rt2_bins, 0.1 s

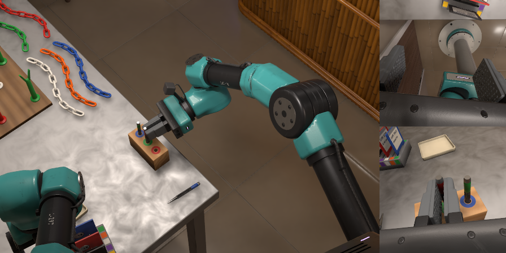R 741 -26 99, 2 98 -17, 100 -2 1, 8. L 505 312 293, 0 0 -100, 0 -100 0, 94. Camera -98 264 1460, 49 -24 -84, -50 -87 -4

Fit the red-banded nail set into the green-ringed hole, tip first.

0 128 128 126 128 128 128 255 128 128 128 128 128 128 0
